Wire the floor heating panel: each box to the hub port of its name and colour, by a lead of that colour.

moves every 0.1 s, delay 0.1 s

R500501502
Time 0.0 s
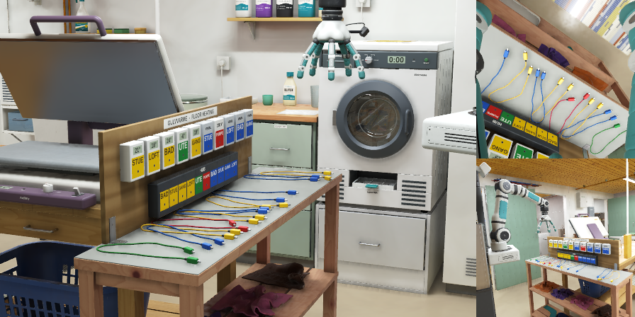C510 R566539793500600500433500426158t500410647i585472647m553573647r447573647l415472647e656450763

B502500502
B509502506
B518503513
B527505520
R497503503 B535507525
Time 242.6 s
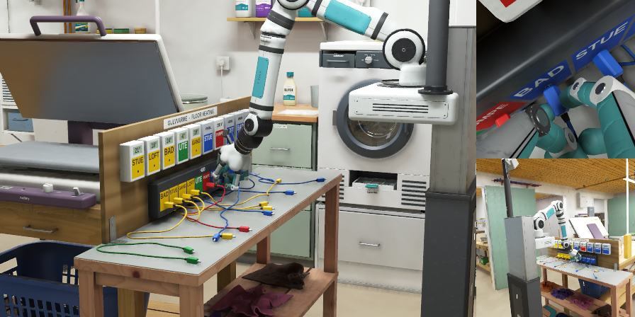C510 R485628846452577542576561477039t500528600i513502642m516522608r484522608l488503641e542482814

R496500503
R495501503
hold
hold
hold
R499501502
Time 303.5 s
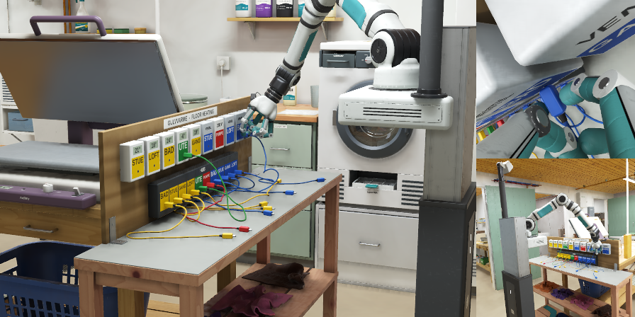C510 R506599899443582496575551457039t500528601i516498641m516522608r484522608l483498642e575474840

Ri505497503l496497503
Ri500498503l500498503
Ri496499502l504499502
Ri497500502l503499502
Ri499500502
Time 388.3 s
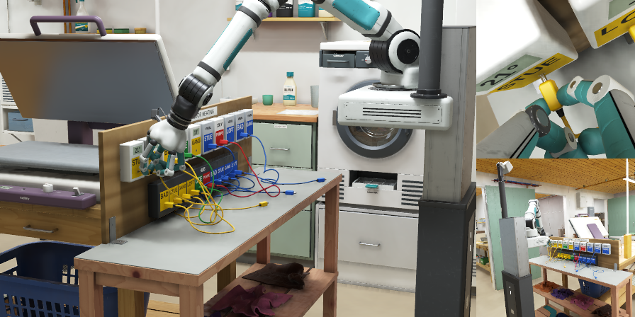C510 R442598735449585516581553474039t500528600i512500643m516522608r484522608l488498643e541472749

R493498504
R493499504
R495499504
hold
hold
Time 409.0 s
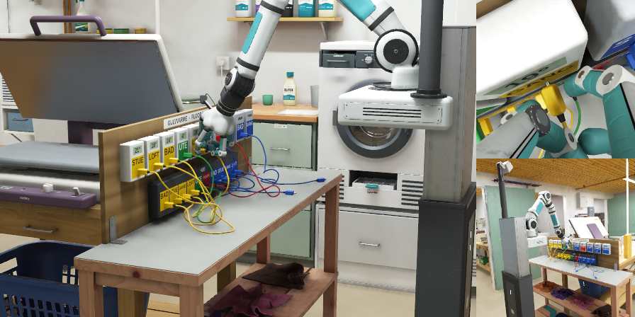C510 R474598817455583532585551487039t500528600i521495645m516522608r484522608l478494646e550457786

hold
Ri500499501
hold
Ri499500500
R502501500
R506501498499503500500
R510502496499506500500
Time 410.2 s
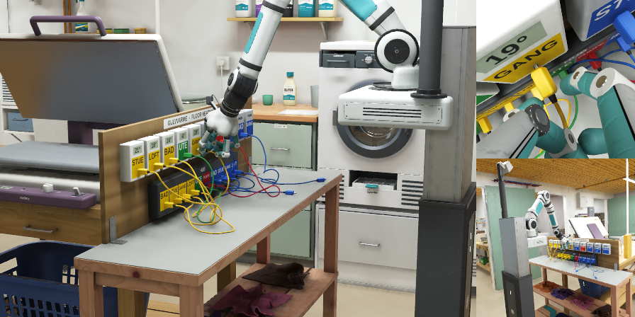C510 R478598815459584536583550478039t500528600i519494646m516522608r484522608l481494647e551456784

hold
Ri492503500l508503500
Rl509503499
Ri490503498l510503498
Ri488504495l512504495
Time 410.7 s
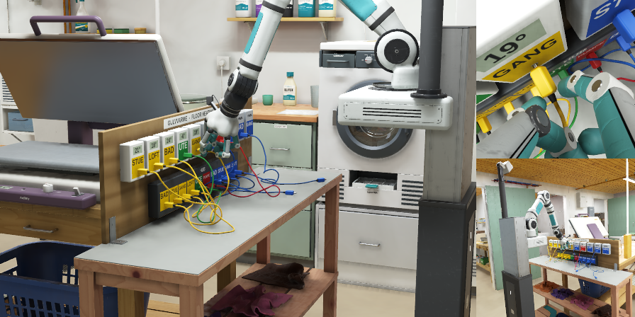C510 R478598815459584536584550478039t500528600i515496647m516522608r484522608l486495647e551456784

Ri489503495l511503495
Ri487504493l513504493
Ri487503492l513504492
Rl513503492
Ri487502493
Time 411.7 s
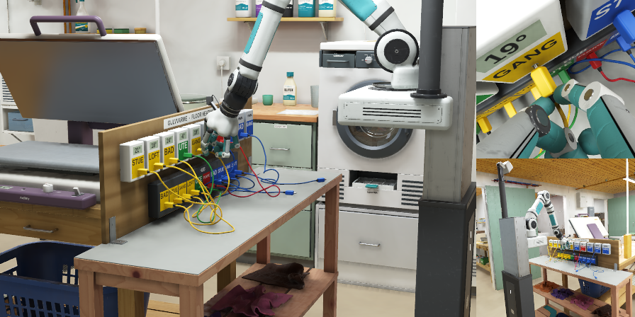C510 R478598815459584536584550478039t500528600i509498646m516522608r484522608l492498646e551456784

R496499504
R494499504
R493499504
R492499504
R492498504
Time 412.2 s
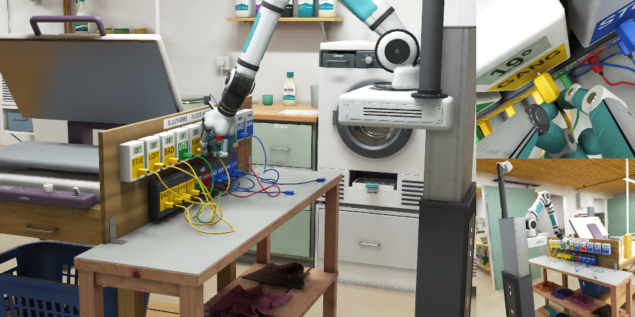C510 R476598816459584536584550478039t500528601i509504645m516522608r484522608l492504645e550457785

R492498504
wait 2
R495500503
hold
R496500503
R499501502i488493495
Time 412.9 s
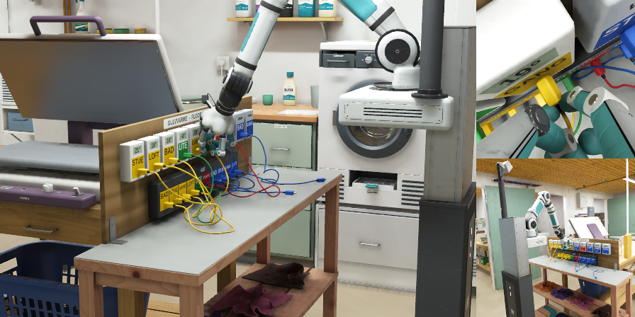C510 R475597816460584536584550478039t500528600i509507644m516522608r484522608l491507644e550457785

R502502501
R505502500
R506502500
R505502500
hold
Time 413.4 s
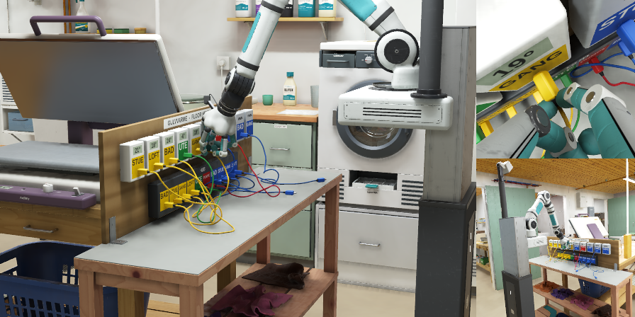C510 R476598816459584536584550478039t500528600i508502645m516522608r484522608l491502646e550457785

hold
hold
Ri508498501l492498501
hold
Ri508498501l492498501
Ri508497500l492497500
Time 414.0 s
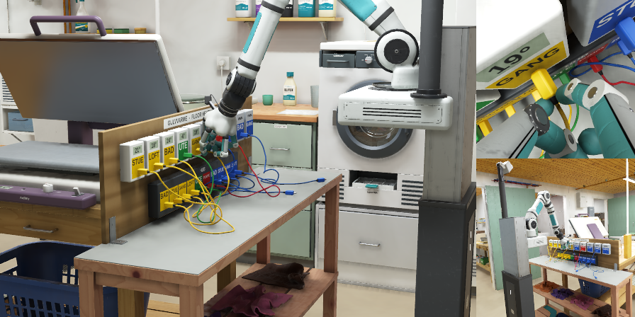C510 R477598816459584536584550478039t500528600i513499646m516522608r484522608l487499646e550457785

Ri506496500l494496500
Ri503496500l497496500
hold
hold
hold
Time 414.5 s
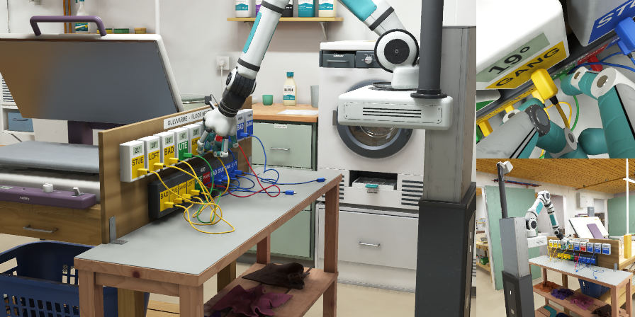C510 R477598816459584536584550478039t500528600i520494646m516522608r484522608l480494646e550457785

R504491497
R506482492
R503477482498500501500
R499479473496501502500
R492488467495501502500
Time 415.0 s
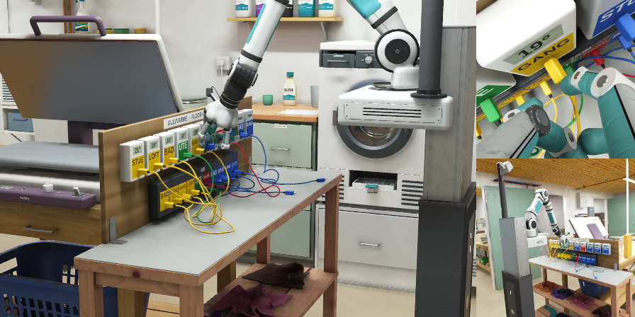C510 R477590810458584535583551477039t500528601i520494646m516522608r484522608l480494646e555452782

R487500466495500502500
R486512473495500502500
R488518482496500502500
R491518491
R495516497
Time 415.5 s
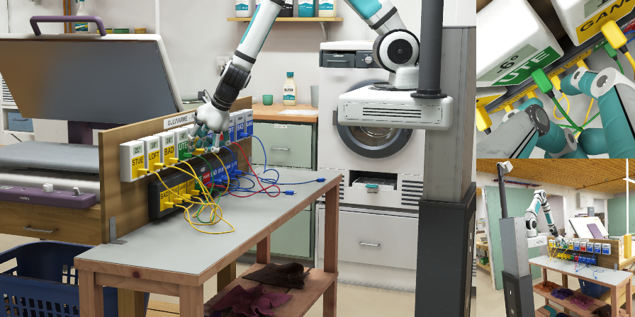C510 R470593796456585529581552472039t500528600i520494646m516522608r484522608l480494646e553454776

R498510500
R501504501
hold
hold
R502505501
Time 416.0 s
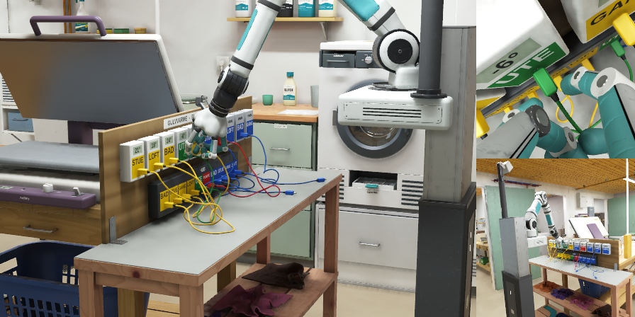C510 R469597795455585528581552472039t500528601i520494646m516522608r484522608l480494646e550457776

R501509501499500499500
R501507501
hold
hold
Ri492502500l508502500
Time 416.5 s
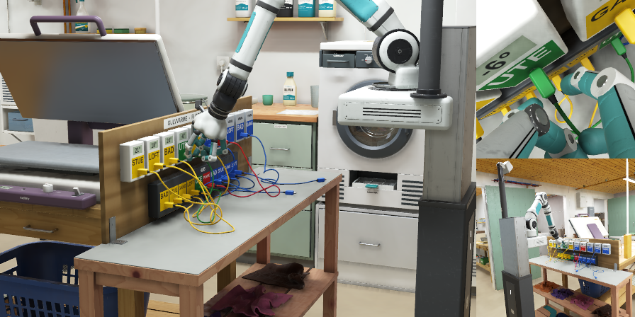C510 R469599795456586528582551472039t500528600i520494646m516522608r484522608l480494646e548458776

hold
Ri491503499l509503498
Ri488504496l512504496
Ri488504495l512504495
Ri487504493l512503494
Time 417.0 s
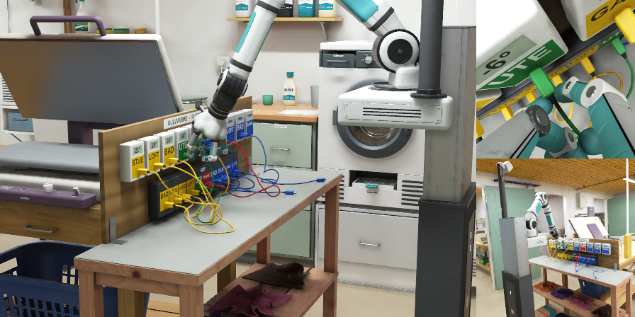C510 R469599795456586528582551472039t500528600i509497646m516522608r484522608l491498645e548458776

Ri486504491l514502492
Rl516501490
Rl517500489
Rl518499489
Rl518498488
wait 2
R499499500
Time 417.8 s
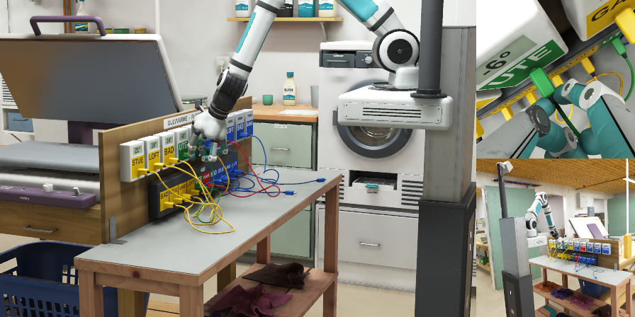C510 R469599795456586528582551472039t500528601i509498646m516522608r484522608l493499645e548458776

R497498501
R494497502
R492498504
R491498505l508498497
R490498505l512494496
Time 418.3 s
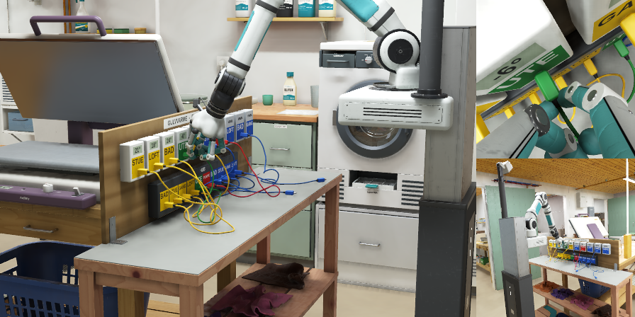C510 R467598795457586527582550472039t500528600i509503645m516522608r484522608l494503643e548458776

R491498505l514491496
Rl515492495
Rl516492493
Rl517492491
R496500504
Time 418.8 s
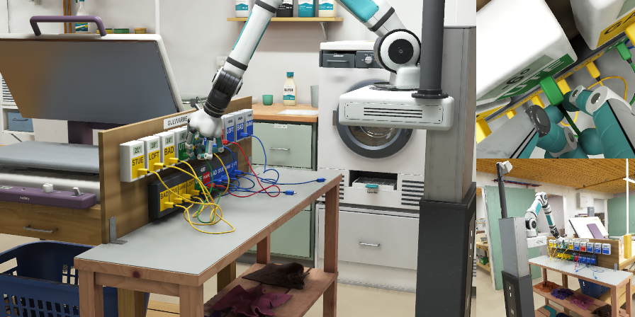C510 R466597796457586527582550472039t500528600i510508644m516522608r484522608l495509643e548459777

R499500502
R503501501
R506502500
R507502499
R506501500
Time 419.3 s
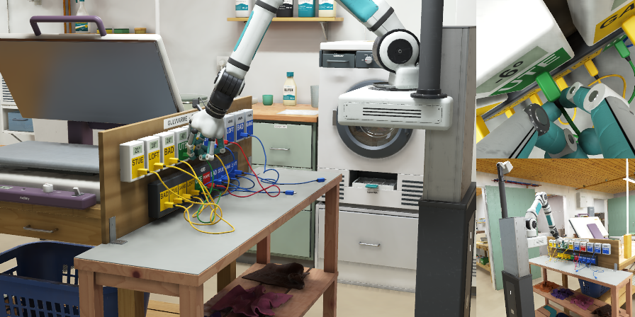C510 R467598795457586527582550472039t500528600i510503645m516522608r484522608l495504644e548458776

hold
hold
hold
Ri508498501l492498501
hold
Ri508498500l492498501
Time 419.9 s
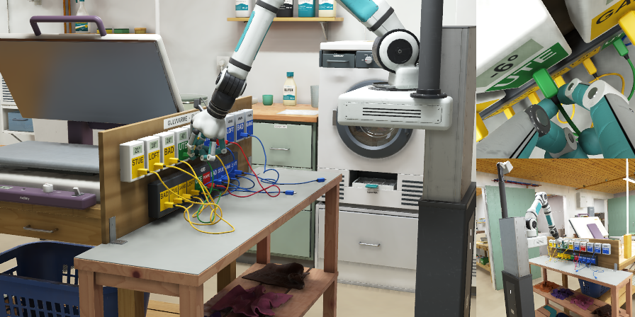C510 R468598795456586528582551472039t500528600i513499646m516522608r484522608l492501644e548458776

Ri508498500l492497500
Ri504497500l491496501
Ri501497500l494495502
Ri499497501
hold
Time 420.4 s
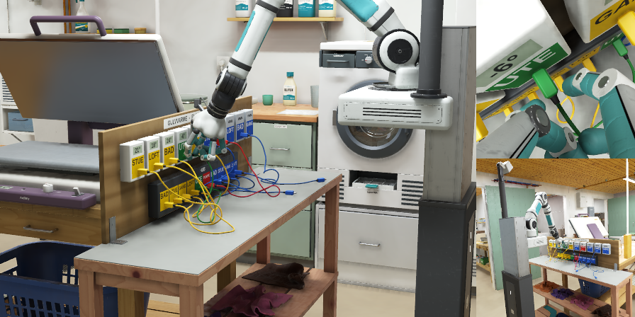C510 R468598795456586528582551472039t500528601i520495646m516522608r484522608l481495646e548458776

hold
R509495497
R517490494500502501500
R520488493500508501500
R519490493500515500500
R520492494499518499500
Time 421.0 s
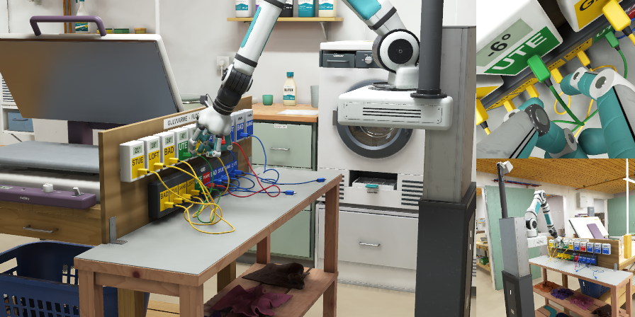C510 R473594793457585530580551468039t500528600i519494647m516522608r484522608l481494647e552454774

R521494494499519499500
R523494496499520500500
R524495497499520500500
R525496499499520500500
R525497501499520500500
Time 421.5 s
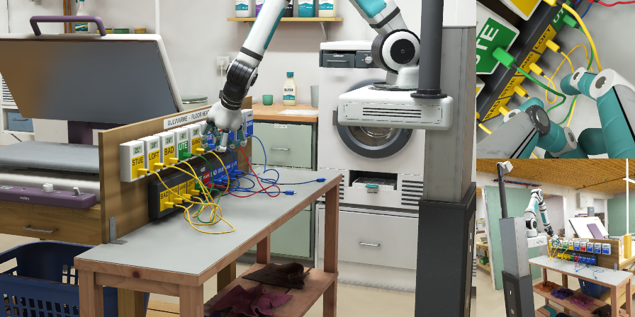C510 R485590790470586541564550441039t500528600i519494647m516522608r484522608l481494647e557451769

R526498503499520500500
R526499504499519500500
R527500506499519500500
R527501509499520500500
R527502511499520500500
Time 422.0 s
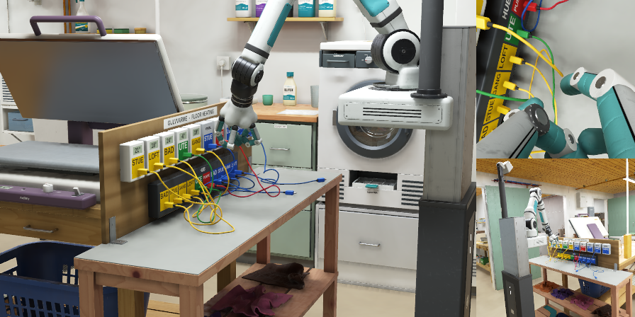C510 R498589792486587548538549422039t500528600i519494647m516522608r484522608l481494647e560449768

R527502512499519500500
R527503514499519501500
R528504516500520501500
R527506518500520500500
R527507519499520500500
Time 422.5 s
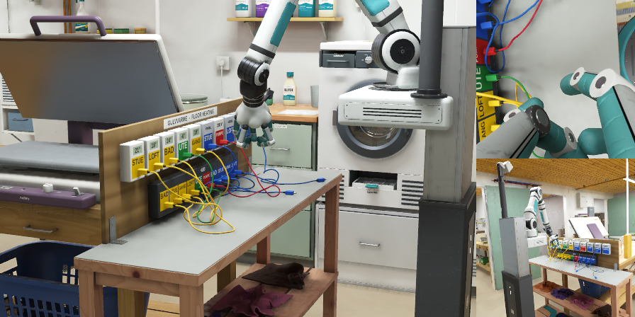C510 R513590798502588548507548413039t500528600i519494647m516522608r484522608l481494647e562448771

R526508521499519501500
R526508522499519501500
R526509522500520501500
R524509523500520501500
R523510524500519501500
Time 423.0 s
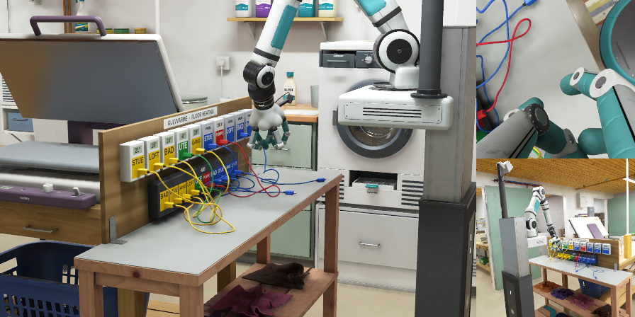C510 R527594809518588543474547415039t500528600i519494647m516522608r484522608l481494647e560448778

R522511525500519501500
R522512525500519501500
R520513525500520501500
R519514525500520501500
R517514525500519501500
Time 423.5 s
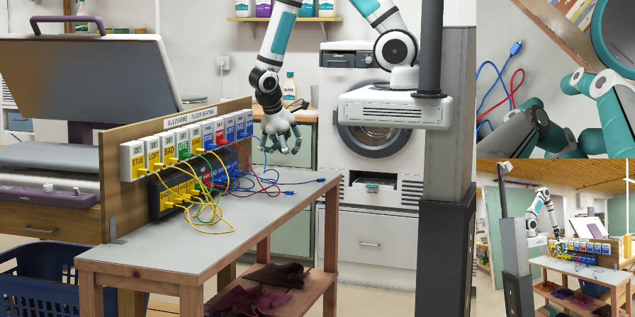C510 R538600822531589534445546430039t500528600i519494647m516522608r484522608l481494647e558452789

R516514524500519501500
R515514524500519501500
R513515523500519501500
R511516522500519501500
R509516521501519501500
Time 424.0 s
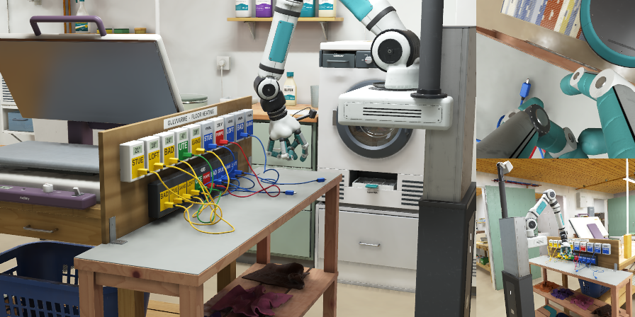C510 R546607834539590520423544454039t500528601i519494647m516522608r484522608l481494647e556458803

R507516520501520501500
R505516518500520501500
R504516517500519501500
R502516516501519501500
R499516514501519501500
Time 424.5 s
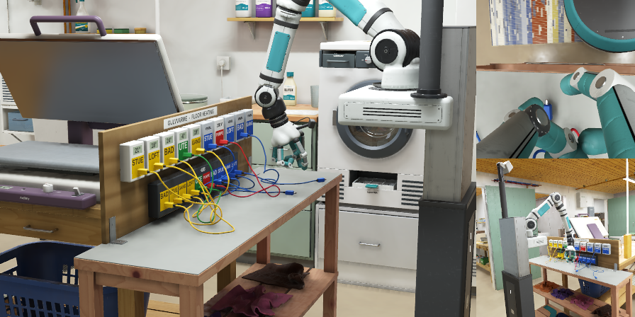C510 R550616844543590506411543485039t500528600i519494647m516522608r484522608l481494647e555466816

R497515513501519501500
R496515512501519501500
R494514510501519501500
R492513508500516501500
R486514508500510500500
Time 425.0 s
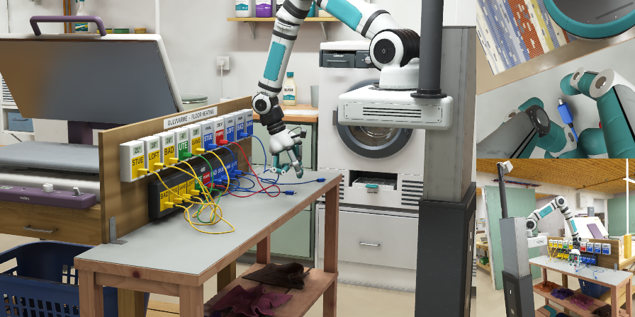C510 R547624851541591492411542518039t500528601i519494647m516522608r484522608l481494647e554476826

R481516508
R480513506
R483508504
R491503502
hold
